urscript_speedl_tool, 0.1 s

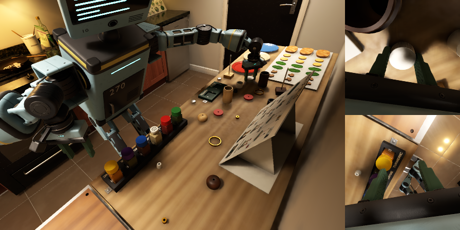R -340 439 376, 0 100 0, -100 0 0, 58. L 430 620 1052, 0 100 0, -99 0 -14, 44. Base. Camera 1479, -7 64 77, 99 10 0

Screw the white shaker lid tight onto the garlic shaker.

speedl(in_tool([0.000, 0.000, 0.000, 0.00, 0.00, 0.00]), a=5) # right
rq_move(120) # right
speedl(in_tool([0.008, 0.007, -0.102, 0.00, 0.00, 0.00]), a=5) # left
rq_move(174) # left
set_base([0.000, 0.000, 0.00])
